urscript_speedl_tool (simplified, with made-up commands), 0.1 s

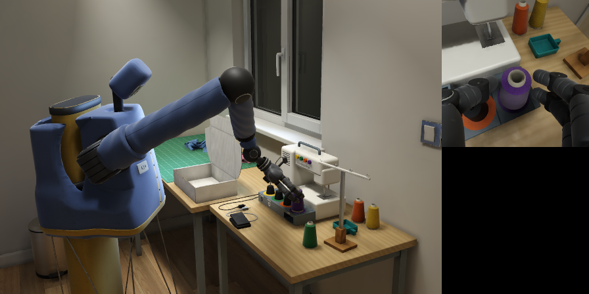R 295 726 1805, 71 71 -2, -1 -1 -100, 51, tips 0 -38 177, 15 36 178, -15 37 178. Camera 858, -1 27 96, 100 4 0

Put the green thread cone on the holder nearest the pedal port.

speedl(in_tool([0.002, 0.002, -0.063, 0.00, 0.00, 0.00]), a=5)
rq_move(157)
set_thumb([0.000, -0.054, 0.000])
set_index([0.000, 0.058, 0.001])
set_middle([0.000, 0.058, 0.001])
